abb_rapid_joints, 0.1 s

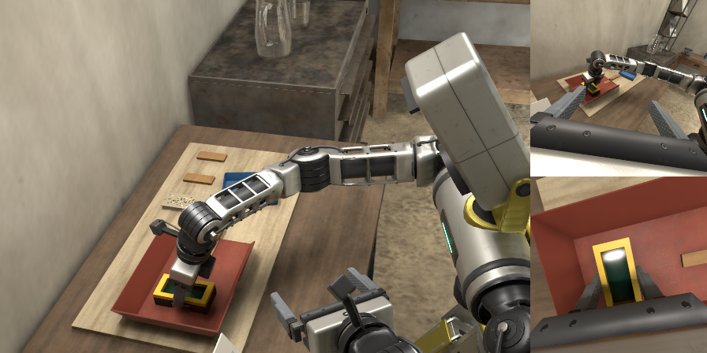R joints 84 6 -75 56 -118 91 61, 609 -50 47, 28 -7 -96, -25 -97 0, 57. L joints 46 51 11 125 -67 84 -4, 347 187 316, 38 -87 -31, -92 -39 -3, 110. Torso joints 335. Base. Camera 366 736 960, 6 -78 -62, -100 -3 -6
T_ROB_R: MoveAbsJ [84.5,6.0,-74.7,56.0,-117.9,91.1,61.2], vmax, fine, tool0;
T_ROB_R: g_MoveTo 56.8;
T_ROB_L: MoveAbsJ [45.9,51.4,11.0,125.5,-67.4,83.6,-4.4], vmax, fine, tool0;
T_ROB_L: g_MoveTo 110.0;
Set_torso [334.7];
Set_base [0.0,0.0,0.0];

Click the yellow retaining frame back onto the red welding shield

T_ROB_R: MoveAbsJ [84.8,6.0,-74.8,56.1,-117.9,91.2,61.4], vmax, fine, tool0;
T_ROB_R: g_MoveTo 47.0;
T_ROB_L: MoveAbsJ [46.1,51.4,10.9,125.4,-67.3,83.6,-4.4], vmax, fine, tool0;
Set_base [0.1,0.0,0.0];
